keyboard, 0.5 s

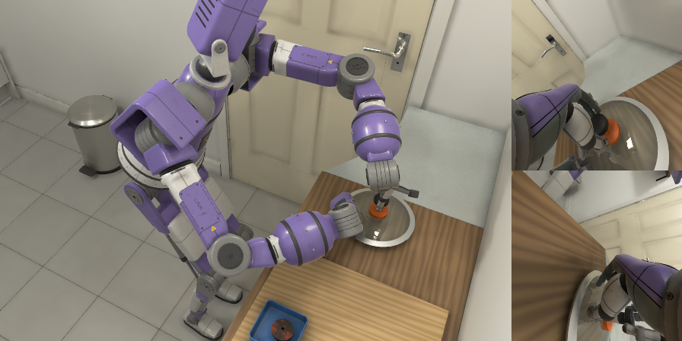R 272 1067 834, 56 80 22, -35 -1 94, 26, tips 12 19 124, 14 76 125, 7 43 73, -10 41 65. L 348 1013 860, 0 100 0, -37 0 -93, 48, tips 15 -16 124, 24 -78 126, 7 -79 126, -10 -40 66. Base. Camera 1098, 0 72 69, 100 0 0

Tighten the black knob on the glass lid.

R> x1 L> r1 q1 x9 thumb 0 -5 0 index 0 6 0 middle 0 5 0
